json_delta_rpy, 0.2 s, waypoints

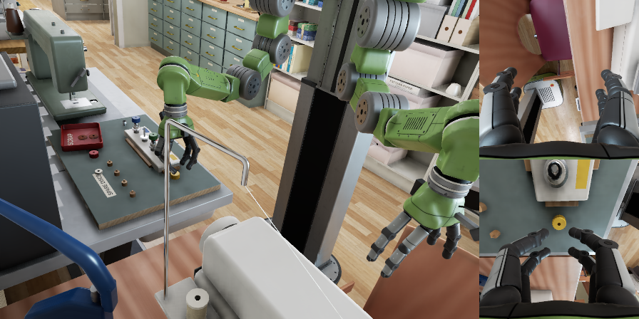R 469 -71 74, 0 13 -99, -100 1 0, 30, tips 18 -23 146, 18 23 147, -18 23 147, -18 -23 147. L 332 527 181, 0 0 -100, 96 -28 0, 126, tips 18 74 147, 18 -74 147, -18 -74 147, -18 74 147. Base. Camera 904 660 625, -58 -63 -52, -78 61 12

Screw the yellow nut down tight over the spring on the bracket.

{"right": {"position": {"x": -0.1, "y": 0.0, "z": -0.6}, "rotation": {"roll": 0.2, "pitch": -0.1, "yaw": 0.0}, "thumb": {"thumb_x": 0.0, "thumb_y": -0.1, "thumb_z": 0.0}, "index": {"index_x": 0.0, "index_y": 0.1, "index_z": -0.1}, "middle": {"middle_x": 0.0, "middle_y": 0.1, "middle_z": -0.1}, "ring": {"ring_x": 0.0, "ring_y": 0.1, "ring_z": 0.1}}, "left": {"position": {"x": 0.1, "y": 0.1, "z": -0.1}}, "base": {"forward": 0.2, "left": 0.0, "turn_left": 0.0}}
